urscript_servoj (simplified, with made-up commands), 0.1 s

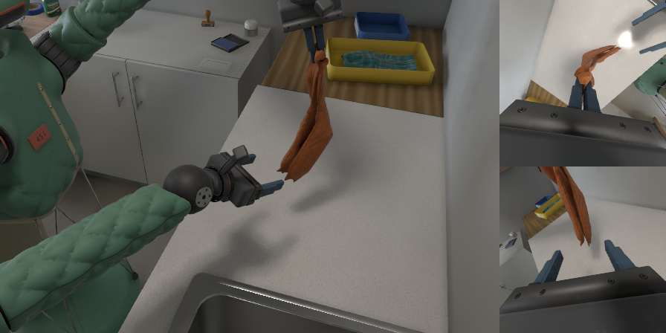R joints 125 65 -119 124 -88 18 -159, 742 -187 194, 58 72 -38, 73 -67 -14, 79. L joints 129 15 -102 75 113 -93 -23, 829 -58 404, 26 4 -97, -95 -16 -26, 5. Torso joints 537. Base. Camera 791 -896 840, -8 74 -66, 99 12 2
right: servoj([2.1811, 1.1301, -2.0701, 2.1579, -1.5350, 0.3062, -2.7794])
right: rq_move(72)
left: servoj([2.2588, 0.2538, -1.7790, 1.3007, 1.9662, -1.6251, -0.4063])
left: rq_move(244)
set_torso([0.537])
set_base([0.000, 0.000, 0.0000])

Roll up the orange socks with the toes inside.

right: servoj([2.1386, 1.0581, -2.0564, 2.1105, -1.4845, 0.2954, -2.8683])
left: servoj([2.2579, 0.2545, -1.7788, 1.3009, 1.9659, -1.6247, -0.4092])
left: rq_move(247)
